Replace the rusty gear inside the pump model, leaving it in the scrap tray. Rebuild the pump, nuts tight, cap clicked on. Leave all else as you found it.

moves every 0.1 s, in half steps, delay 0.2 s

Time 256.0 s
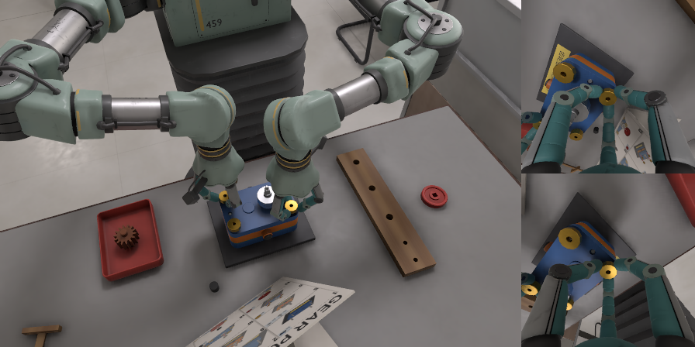C553 R474671362500600500454500589020t500482645i517508645m485509645e407593355 L508671355500600500597500475021t500518645i516491645m484492645e566606394

R500496502500532500500t500499500i501500500m499500500 L500496502500532500500t500501500i501500500m500499500
R503498504500464500500i501500500 L501498504498464500500t500501500i501500500m499499500
R501498504500412500500 L503498504500412500500
R501498504500380502500 L503498504500380500500e498538500
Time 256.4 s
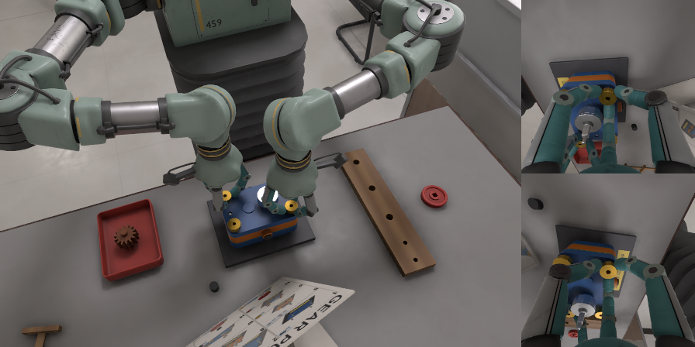C553 R474671362500600499509501600023t500481645i518509645m484510645e406597355 L508671355500600500569500428022t500519645i517490646m483492645e566602394

R500496502498378502500t500497501i498500501m498501501 L500498502500378500500t500502501i501499501m502500501
R500496502498416500500t500501500i497500499m503499499 L500498502500416500500t500497499i494502498m505502498
R500498502500468500500t500507498i490495496m510495496 L500498502500468500500t500491496i487507494m512506494
R500498502500536500500t500513494i484491491m517491491 L500498502500536500500t500486494i482510490m517510490
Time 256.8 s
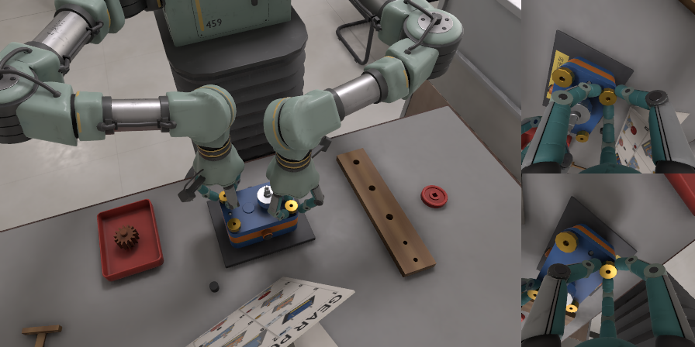C553 R474671362500600500448500585025t500480645i518510646m482510646e407593355 L508671355500600500599500483025t500520646i518490646m482490646e566607394

R500498502500590500500t500510496i486492493m513492493e496516499 L500496502498588500500t500493497i488506494m511506495
R500496502500620498500t500507497i490494495m510494495 L500496502498620500500
R500496502500622498500t500505498i492496496m507495496 L500496502498622500500t500495498i492505496m508503497
R500496502500584500500t500502499i497499499m502498499 L500496502500584500500t500498500i497502499m503501499
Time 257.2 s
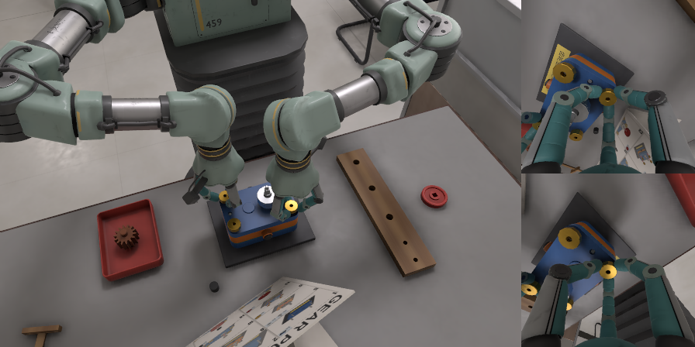C553 R474671362500600499455501589021t500482645i517509645m485510645e407593355 L508671355500600500597500475020t500518645i516491645m484492645e566607394

R500496502500532500500t500499500i500501500m499500500 L500496502500532500500t500501500i501500500m500500499
R500496502500464500500i501501500m499500500 L500496502500464500500i501500500
R500498502500420500500 L501498504500420500500m500500499
R500498502500426500500 L501498504500426500500
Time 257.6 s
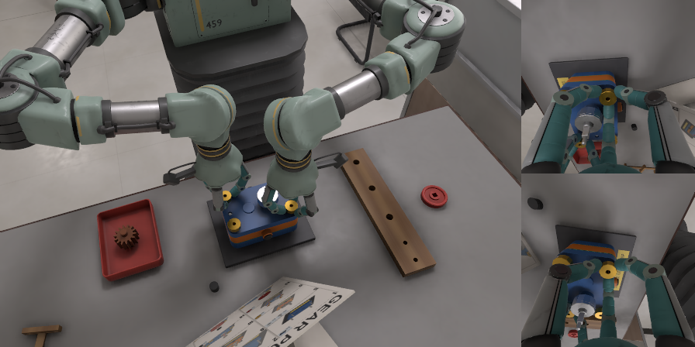C553 R474671362500600499509501600023t500481645i517510646m484510645e406597355 L508671355500600499569500428023t500519646i516490646m482491646e566603394

hold
L500498502500490500500
Rt500501499m502501499
Li498500499
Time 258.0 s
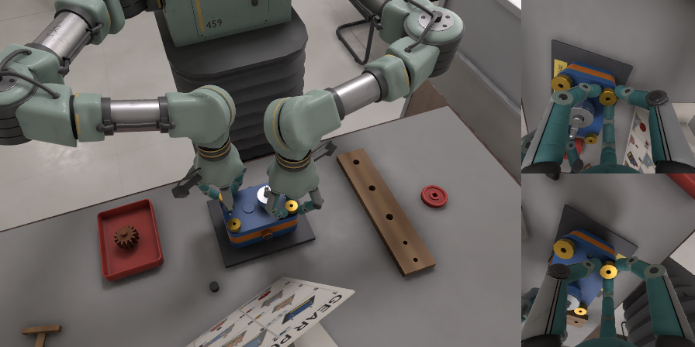C553 R474671362500600500470500595025t500480645i518511645m483510645e407594355 L508671355500600499591500459024t500520645i518490646m482491645e566605394

R500496502500492500500 L500496502500492500500
R501496504498454500500 L500496502500454500500m501501500
R501496504498418502500t500497501i499499501m497501501 L500496502500418500500t500499501i501498501m498497502
R501498504498426502500t500496502i498499501 L500498502500426500500t500499500i496501499m502500500
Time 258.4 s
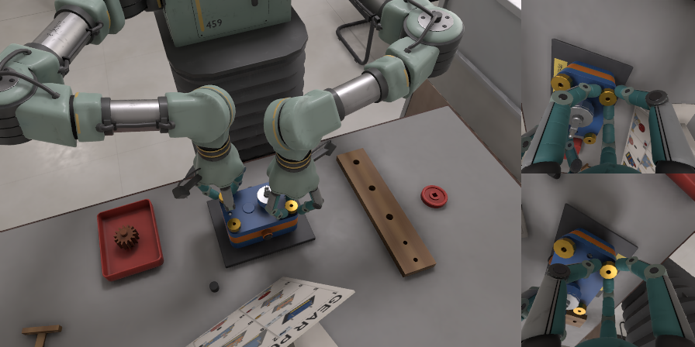C553 R474671362501600500469500595024t500480645i518511645m483511645e407594355 L508671355500600500592500461024t500520645i518490646m482491645e566606394

R500498502500468500500t500497501i501500500m498500501 L500498502500470500500t500494497i489506495m509505496
R500498502500536500500t500505499i494496497m506496498 L501498504500536500500t500489494i483510491m516509491
R500498502500590498500t500512495i487492492m514492493 L500498502498588500500t500493497i489507495m510506495
R500498502500620500500t500514494i483490491m517490491 L500496502498620500500m510504496
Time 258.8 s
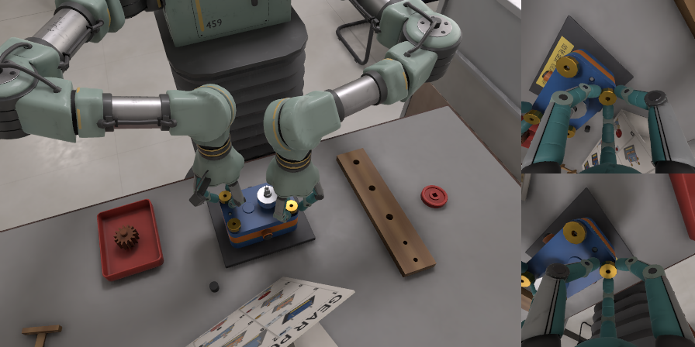C553 R474671362500600499435501576028t500477646i518511647m481511646e408591355 L508671355500600500600500499023t500519645i516490646m483490645e566608394

R500496502500622498500t500508496i488494494m511493494e494526499 L500496502500622500500t500495498i493505496m507503497
R500496502500584500500t500502500i497498499m503497499 L500496502500584500500t500498499i497502499m503501499
R500496502500532500500t500498501i502501501m498500501 L502496502500532500500t500501500i501500500m499500500
R502496502500464500500 L503498504500464500500
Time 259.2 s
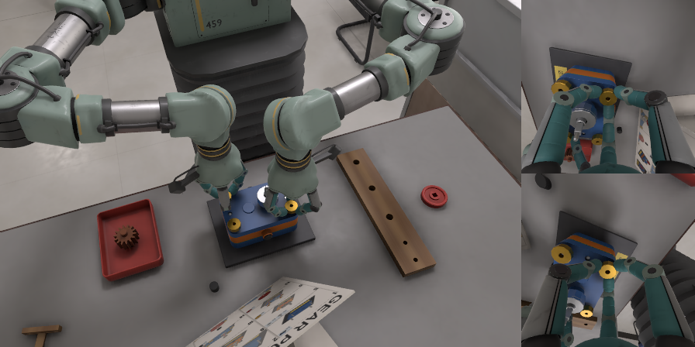C553 R474671362500600499493501600020t500481645i516509645m485510645e406596355 L508671355500600499580500439021t500518645i516490645m483492645e566604394

R500498502500412500500t500499500m499500500 L503498504500412500500
R500498502500380500500 L500498502500380500500
R500498502498378500500t500503501i501500501m501499501 L500498502500378500500t500501501m501499500
R500496502498416500500t500504499i495497498m505497498 L500498502500416500500t500497499i493504497m506502498
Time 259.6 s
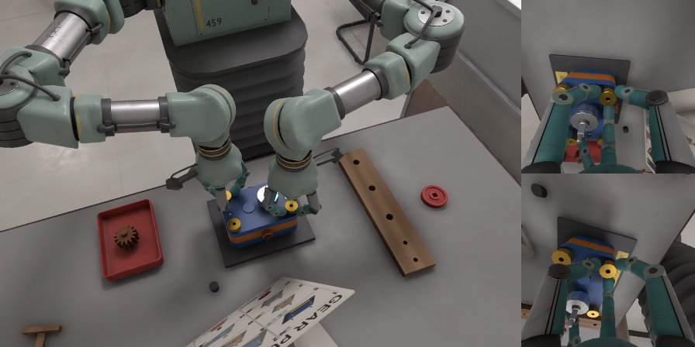C553 R474671362500600500485501599025t500479646i518511646m483510646e407595355 L508671355500600500584500446024t500520645i517490646m481491645e566604394

R500498502500468500500t500509496i487493494m512493494 L500498502500468500500t500491497i486507494m513506495
R500498502500536500500t500510495i484491492m515492492 L500498502500536500500t500487494i482510490m517510491
R500498502500588500500t500507496i489493494m512495494 L500496502498588500500t500494497i488506494m511506495
R500496502500620500500 L500496502498620500500
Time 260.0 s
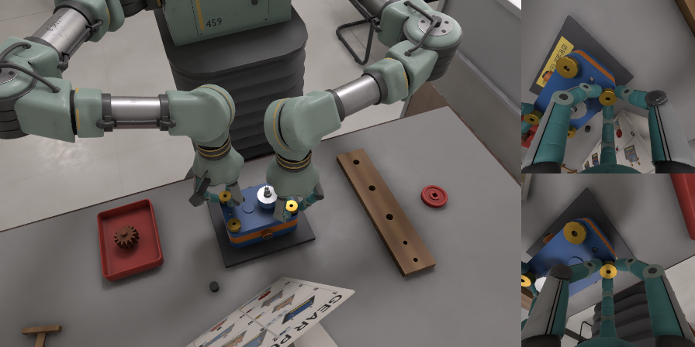C553 R474671362500600499435501576022t500481646i516510646m483509646e407591355 L508671355500600500600500499022t500518645i517491645m483490645e566608394

R500496502502622500500t500505498i492496496m508496496 L500496502498622500500t500496498i492505496m508504496
R500496502500584500500t500502499i497499499m503498499 L500496502500584500500t500498500i497502499m503501499
R500496502500532500500t500499500i500501500m499500500 L500496502500532500500t500501500i501500500m499500500
R500496502498464500500t500498500i501501500m498501500e504484499 L502496502500464500500e498520498
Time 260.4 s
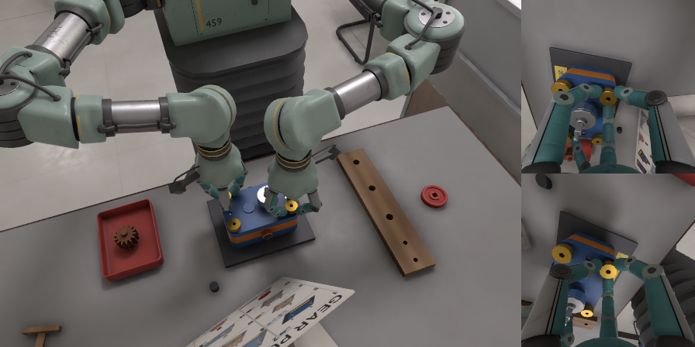C553 R475671362500600500493500600021t500482645i517508646m484509645e406596355 L508671355499600499580500440021t500518645i516491645m483491645e566603394

R500496502500412500500t500499500 L501498504500412500500
R501498504500380500500 L501498504500380500500
R501498504500378500500t500501501i501501500m499502501 L501498504500378500500t500503502i501499501m502500501
R500498502498416500500t500501500i496498499m503499499 L500498502500416500500t500499500i497501499m503501499
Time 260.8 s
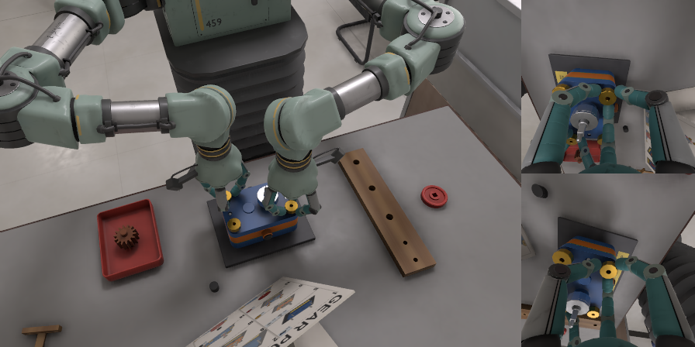C553 R474671362500600499485501599025t500480645i518510646m482510646e407595355 L508671354500600499584500446024t500520645i518490646m482491645e566605394

R500498502498468500500t500507497i489494495m510495495 L500498502500468500500t500493497i489505495m510505495
R500496502500536500500t500513494i482490491m517490491 L500498502500536500500t500487494i482509491m516510491
R500496502500588500500t500510496i486492493m515492493 L500498502500588500500t500491496i485508493m514508493
R500496502500620500500t500510496i486493493 L502496502500620500500t500494498i490507495m510506495
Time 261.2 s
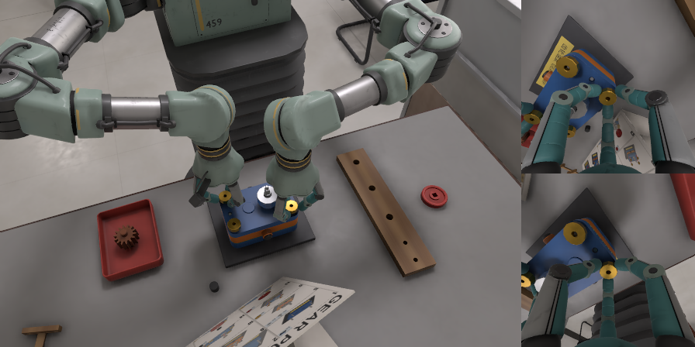C553 R474671362500600499435501576023t500481645i517509645m483510645e407591355 L508671355500600499600500499023t500519645i517491646m483490645e566609395

R500496502500622500500t500507497i489494495m510494495e496526499 L502496502498622500500t500495498i492506496m508504496
R500496502500584500500t500502499i496498499m503498499 L502496502498584500500t500498499i497502499m503502499
R500496502500532500500t500499500i500501500m499500500 L502496502498532500500t500501500i501500500m499500500
R501496504500464500500t500499500i501501500m499500500 L500496502500464500500i501500500
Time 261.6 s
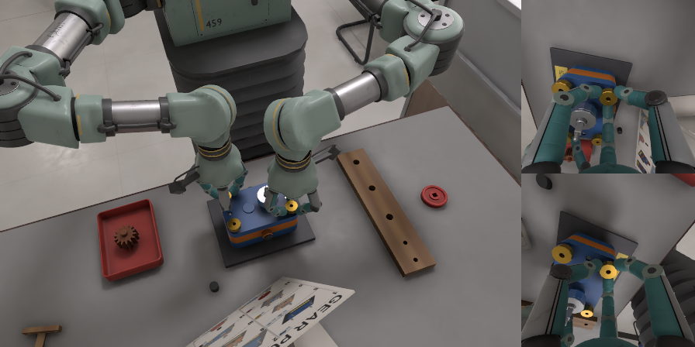C553 R474671362500600499493501600021t500482645i516509645m484509645e407596355 L508671355500600500580500440021t500518645i516490645m484491645e566604394

R500498502500412500500 L500498502500412500500
R500498502500380500500m500500499 L500498502500380500500
R500498502500378500500t500502501i501501501m499502501 L501498504500378500500t500503502i501500501m499499501
R501496504500416500500t500503499i494497498m505498498 L501498504500416500500t500497499i494503497m505503498
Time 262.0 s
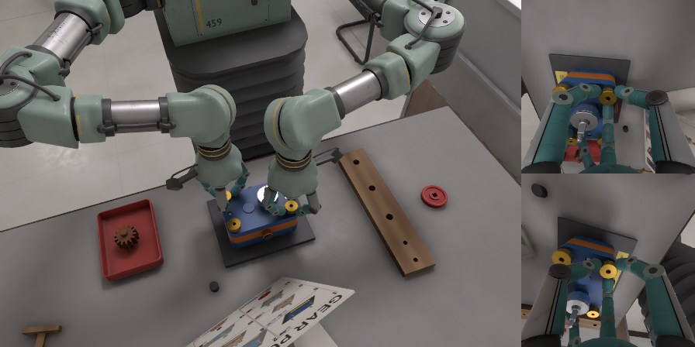C553 R474671362500600500485500599024t500480646i518510646m482510646e407595355 L508671355500600499584500446024t500520645i518490646m482490646e566604394

R501498504498468500500t500509496i487493494m512493495 L500498502500468500500t500491496i486507493m513507494
R501498504500536500500t500513493i482490489m518490490 L500498502500536500500t500486493i481510489m518510490
R500496502500590500500i484490491m517491491 L500496502500590500500t500489495i482509491
R500496502500620500500i484491491m515492492 L502496502500620500500i483509491m516509491
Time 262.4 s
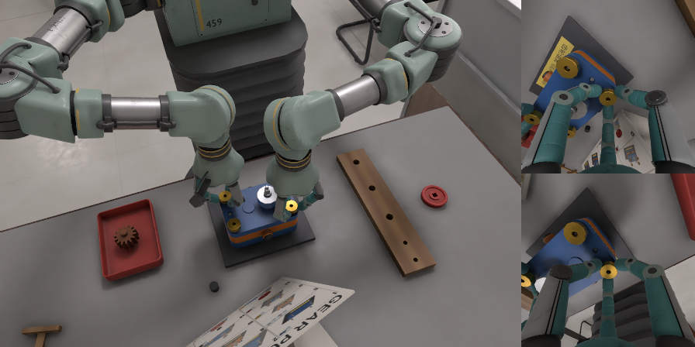C553 R474671362500600500435501576022t500481646i516509646m483509645e407591355 L508671355500600499600500499022t500518645i517491645m483490645e566608395

R500496502500622500500t500509496i488494494m511494494e494526499 L500496502500622500500t500492497i488507494m512507494
R500496502500584500500t500503499i496498498m504498498 L500496502498584500500t500497499i496503498m504502498
R500496502500532500500t500499500i501500500m499500500 L500496502498532500500t500501500i501500500m500499500
R501496504500464500500t500498500i501501500m499501500 L500496502500464500500m500499500
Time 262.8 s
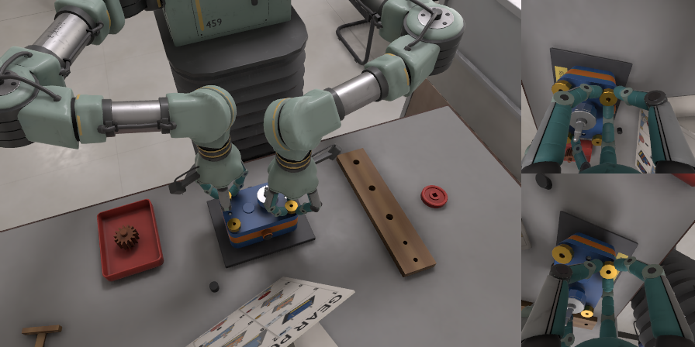C553 R475671362500600499493501600020t500482645i516509645m484508645e407596355 L508671355500600500580500440021t500518645i516491645m484491645e566604394

R501496504500412500500 L500498502500412500500
R500498502498380500500 L500498502500380500500
R500498502498378500500t500502501i501501501m498502501 L502498502500378500500t500501501
R500498502500416500500t500503499i495497498m504498499 L501498504500416500500t500495499i491504497m508505497
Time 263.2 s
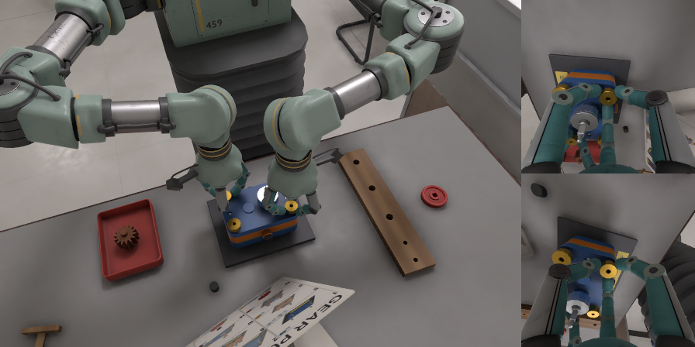C553 R475671362500600500485500599025t500480646i518510646m482509645e407595355 L508671355500600499584500446024t500520645i518490646m483489646e566604394

R500498502500468500500t500508496i488493494m511494495 L500498502500468500500t500489495i484508492m514509492
R500498502500536500500t500513493i482490490m517490490 L500498502500536500500t500488494i482509490m516510491
R500496502500588500500t500512494i484491491m516491491 L500498502500588500500t500494497i488505495m510506495
R500496502500620500500t500511495m515492492 L500496502500620500500t500494497i488505494m511506494
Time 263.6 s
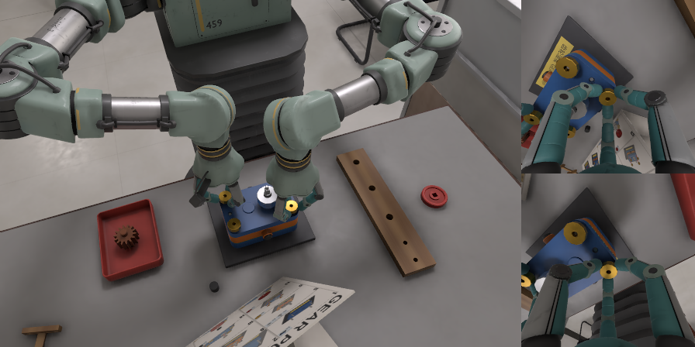C553 R474671362500600500435501576022t500481645i517510645m483509645e407592355 L508671355500600499600500499021t500518645i517492645m484490645e566608394

R500496502500622500500t500508496i488493494m511494494e498526498 L500496502500622500500t500496498i492504496m508504496
R500496502500584500500t500503499i496498498m504498498 L500496502500584500500t500498499i497501499m503501499
R501496504500534500500t500499500i500501500m499500500 L500496502498532500500t500501500i501500500m500499500
R501496504500464500500i500501500m499500500 L500498502498464500500m500499500
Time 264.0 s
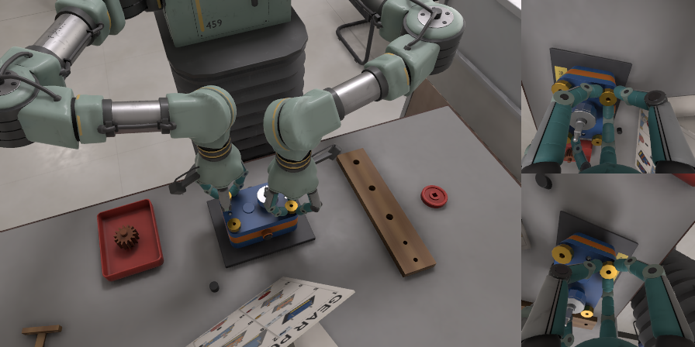C553 R475671362500600500493500600020t500482645i516509645m485508644e407596355 L508671355500600500580500440021t500518645i516492645m484491645e566603394

R501496504500412500500 L500498502500412500500
R500496502500380500500 L501498504500380500500
R500498502498378500500t500499501m501501501 L500496502500378500500t500500502i500497501m497499501
R500498502498416500500t500505498i493494496m508497497 L501498504500416500500t500500501i496500499m502502499
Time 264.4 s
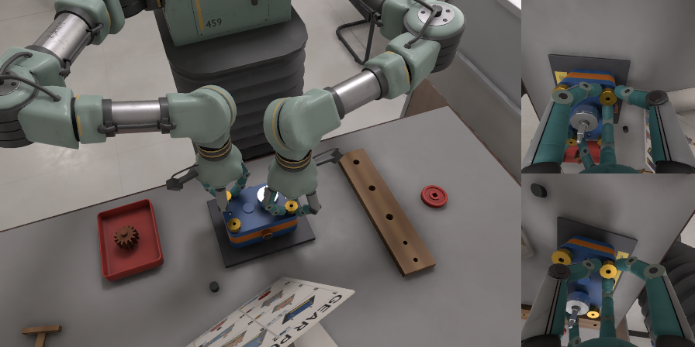C553 R475671362500600500485500599024t500480645i517511645m482509645e407595355 L508671355500600499584500446024t500519645i519492646m483489645e566603394

R501498504500468500500t500511496i486490493m515493493 L500498502500468502500t500494498i489504496m509506496
R500496502500536500500i486491493 L500498502500536500500t500488494i482509491m516510492
R500496502500588500500t500507497i490494495m510496495 L500498502500590500500t500493496i488506494m510506495
R500496502500620500500i489494495 L500496502498620500500
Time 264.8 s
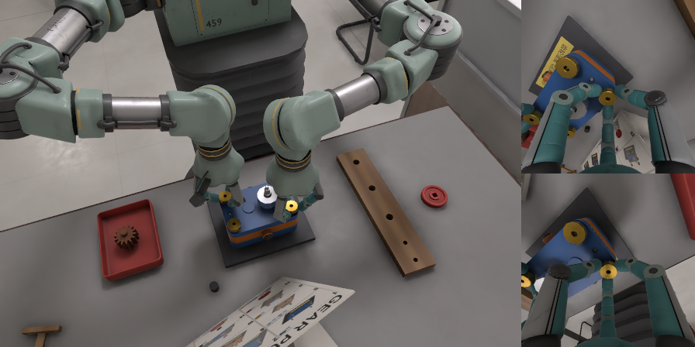C553 R475671362500600499435501576021t500481645i516510645m484508645e408591355 L508671355500600500600500499023t500519646i517491646m483490645e566607394

R500496502500622500500t500505497i491496496m507496496e496526499 L500496502498622500500t500495498i492505496m509504497
R500496502500584500500t500502499i497499499m502499499 L500496502500584500500t500498499i497501499m503501499
R498496502500532500500t500499500i501500500m499500500 L500496502500532500500t500501500i501499500m500499500
R500496502500464500500i501501500 L500496502500464500500i501499500m499499500
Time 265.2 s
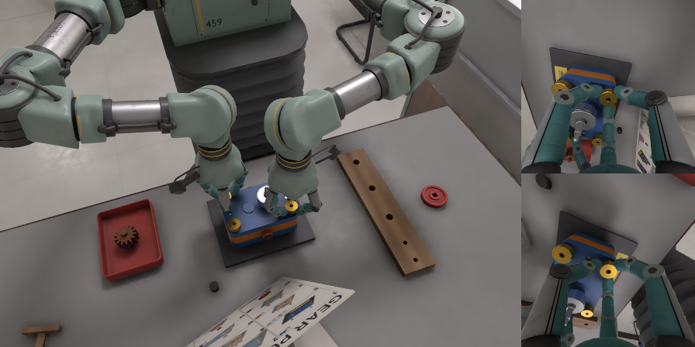C553 R475671362500600500493500600021t500481645i517509645m485508645e407596355 L508671355500600499580500440021t500518645i516492645m483491645e566603394

R501498504500412500500 L500498502500412500500
R501498504500380500500m501500500 L501498504500380500500e498538500
R500498502500378500500 L500498502500378500500
R500496502500416500500i500499500 L500498502500416500500
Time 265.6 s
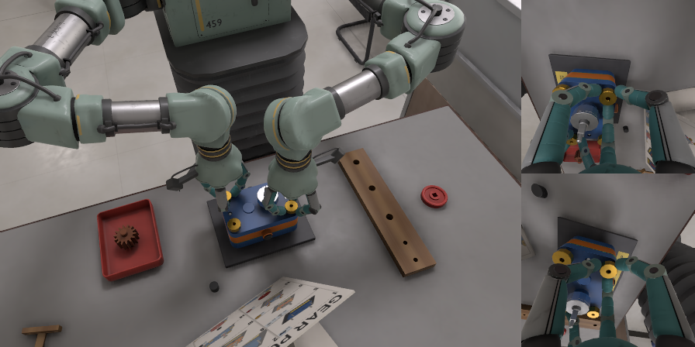C553 R475671362500600500485500599024t500480645i518511645m482508645e407595355 L508671355500600500584500446025t500520645i518491646m482490645e566603394

R500498502498460500500m501500499 L500498502500460500500
Lm501501500
hold
Rm502500499
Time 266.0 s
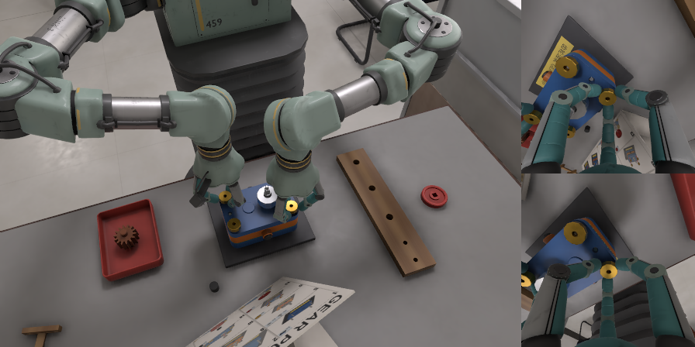C553 R475671362500600500434500575025t500480645i518510645m483509645e408591355 L508671355500600500600500500025t500520645i518491646m482490645e566608394

Rt500498501i498499501m498503501 Lt500499501i501498501m502500501
Rt500500501i499500500m500501500 Li497500499m502501499
R500498502500508500500t500504499i494497498m505498499 L500498502500508500500t500496499i492503497m507503497
R500498502500546500500t500506497i492496496m508495497 L500498502500546500500t500496498i492504497m507504497
R500496502502590500500t500505498i494497497m506496498 L500498502500590500500t500494497i491505496m508504496
R500496502500620498500t500505498i492496496m507496497 L500496502498620500500t500493496i490506495m510505495
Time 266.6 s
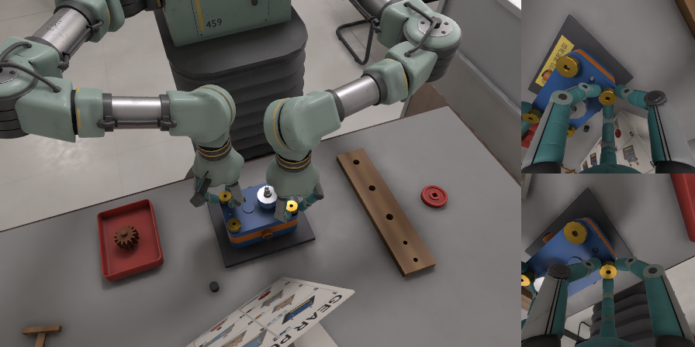C553 R474671362500600499434501576024t500480646i517510646m483510645e408591355 L508671355500600500600500499023t500519646i518490646m483491645e566608394

R500496502500622498500i493497497m506496497 L500496502498620500500t500495497i492505496m508504496
R501496504500584500500t500501499i498499499m502499499e496516499 L501496504500584500500t500498499i498502499m503501499
R501496504500532500500t500499500i501501500m499500500 L501496504500532500500t500501500i501499500m499499500
R501496504500464500500t500499500 L500496502500464500500t500502500i502499500m499499500
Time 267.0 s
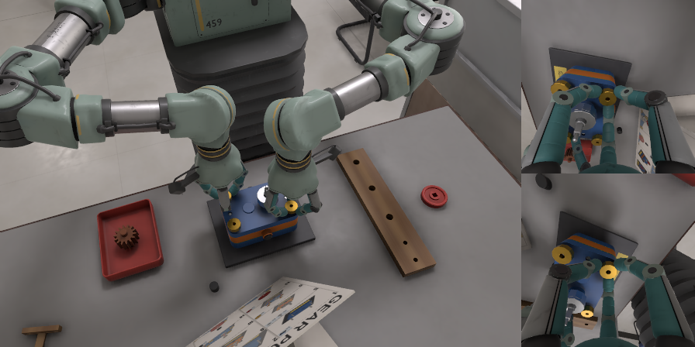C553 R474671362500600499493501600022t500481645i517509645m484510645e406596355 L508671355500600499580500439021t500519645i516490645m484492645e566603394

R500498502500410500500 L501498504500412500500t500501500m499499500
R500498502500380502500 L501498504500380500500
R500498502498378502500t500498501i498500501m498501501 L500498502500378500500t500499501i498501501m498498501
R500498502498416500500t500501499i497499499m503499499 L502498502500416500500t500498501
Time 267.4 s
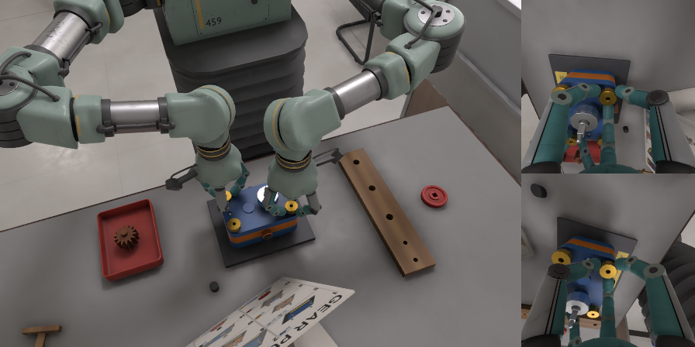C553 R474671362501600500485500599025t500479646i518510645m483510645e406595355 L508671355500600500584500446026t500521645i519489646m482490645e566603394

R500496502500468500500t500507497i490495495m510495495 L500498502500468500500i498501501
R500496502500536500500t500513494i484491491m517491491 L500496502500536500500t500497499i495503498m506503498
R500496502500590500500t500510496i487492493m513492493 L500498502500588500500t500493496i489506494m512507495
R500496502500620498500t500507498i489495495m509494496 L500498502498620500500t500496497i493504496m508505496
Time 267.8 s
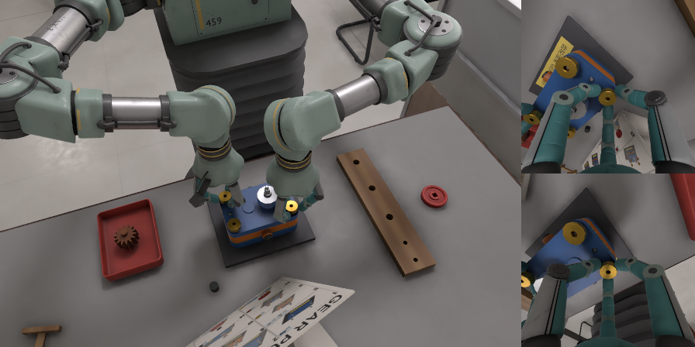C553 R474671362500600499435500576023t500480645i517510645m484509645e408591355 L508671355500600500600500499026t500520646i518490647m481489646e566607394

R500496502500622498500t500505499i492496497m507495497e496528501 L500498502498622500500t500497498i496503497m504502498
R500496502500584500500t500502499i497499499m502498499 L500496502500584500500t500500501i499501500m501499500
R501496504500532500500t500499500i501500500m500500499 L501496504500532500500t500501501i501500500m499498500
R503496504500464500500t500500499 L503494504500464500500t500503501i502499501m498497501
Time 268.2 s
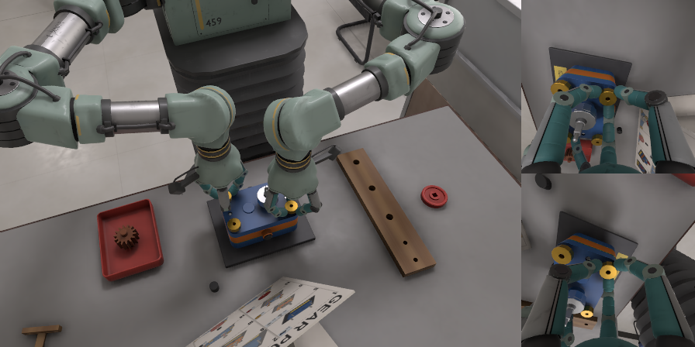C553 R474671362500600499493501600021t500481645i517509645m484510645e406596355 L508671355500600499580500439022t500519645i516490646m483492645e566603394

R502498502500412500500m500500499 L501498504500412500500i502500500m498498500
R500498502498380502500t500501499i499500499m501500500 L501498504500380500500
R501496504498378502500t500498501i499501500m498501501 L500498502500378500500t500497500i498502500m502501501
R501496504500416500500t500503500i493497498m505497499 L500498502500416500500
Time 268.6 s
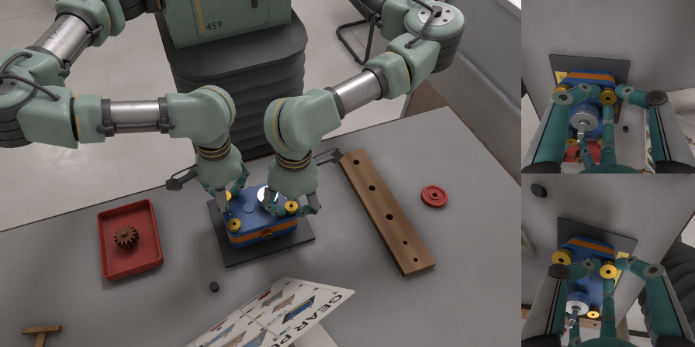C553 R475671362501600500485500599024t500480645i518509646m483510645e407595355 L508671355500600499584500446027t500521646i518489646m481489646e566604394

R500498502500468500500t500508497i487493494m511493495 L500498502500468500500
R500498502500536500500t500513494i482489490m516490491 L500498502500536500500t500498499i497502498m503502498
R500498502500588500500t500507497i489492495m509495496 L500498502500588500500t500492496i489506494m510506494
R502498502500620498500i490493495 L500498502500620500500t500487493i483510490m516509490
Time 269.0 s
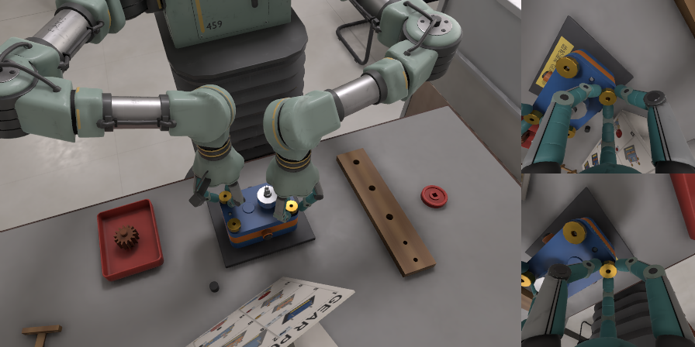C553 R474671362500600500435500576022t500481645i516511646m484509645e408591355 L508671355500600500600500499024t500519647i517490647m482490647e566607394

R500498502500622498500t500505498i492495496m506496497e496526499 L500496502498622500500t500490495i487508493m513506493
R500498502500584500500t500502499i497498499m502498499 L500496502498584500500t500497500i496503499m504502499
R500498502500532500500t500499500i500501500m499500500 L500496502500532500500t500502501i502499501m498499501
R500498502500464500500 L501496504500464500500t500503501i503499501m497498501
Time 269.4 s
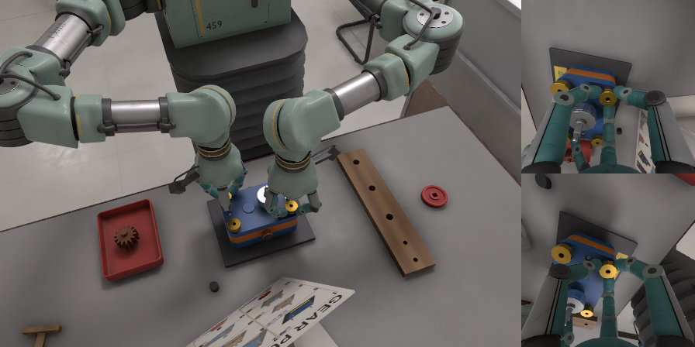C553 R474671362500600499493501600021t500481645i517510646m485510645e406596355 L508671355500600500580500440020t500518645i515490645m483492645e566603394

R500498502500412500500 L501496504500412502500t500503500i503499500
R500498502500380500500 L503498504500380502500
R500498502498378502500t500499501i500499500m499500501 L502498502500378500500t500499500i498502500m504501500
R500496502498416500500t500504499i494495497m505497498 L500498502500416500500t500496499i495503498m505502498
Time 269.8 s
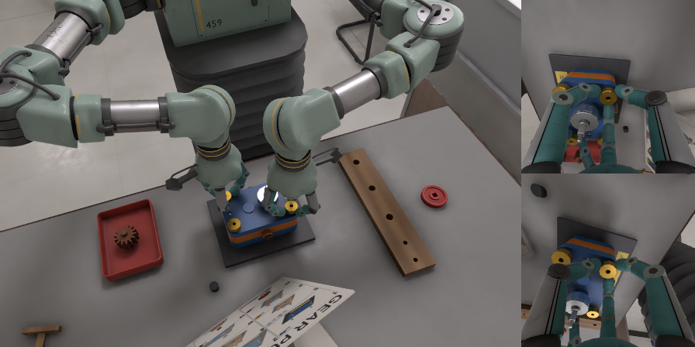C553 R474671362500600500485500599024t500479645i517511646m483510645e407595355 L508671355500600499584500446027t500521647i518489647m480490646e566603394

R500496502500468500500t500509496i487492493m512493494 L498498502500468500500t500491497i489507495m511505495
R500496502500536500500t500513494i482489490m517490491 L500498502500536500500t500487494i483510491m516509491
R502498502500588500500t500507497i489492494m511495495 L500498502500590500500t500487493i483510490m517510490
R502496502500620500500i490493495 L500496502500620500500i484510491m517509491
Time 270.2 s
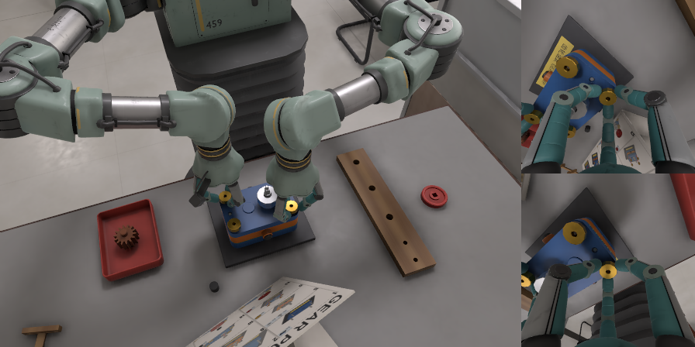C553 R474671362500600499435501576022t500481645i516511646m484509645e408591355 L508671355500600499600500499022t500519646i517491646m483490646e566607394

R500496502500622498500t500505498i492494496m508495496 L500496502498622500500t500493497i490506495m511505495
R500496502500584500500t500502499i496498499m502498499 L500496502498584500500t500498500i497502499m504502499
R500496502500532500500t500499500i499501500m499500500 L502496502498532500500t500501500i501500500m499500500
R500496502500464500500i500501500m499500500 L500496502500464500500t500502500i502499500m498499500e502518502
